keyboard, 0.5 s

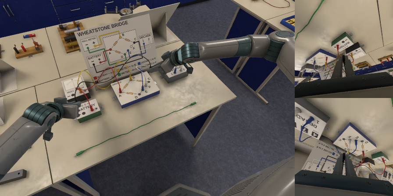R 43 665 672, -57 74 37, -53 1 -85, 11. L -300 659 438, 4 74 68, -100 -2 8, 11. Base. Camera 828, 2 81 59, 100 -3 0

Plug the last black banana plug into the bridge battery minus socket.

R> a4 f57 w7 e1 j1 x11 L> a4 f55 w7 i1 q1 x11
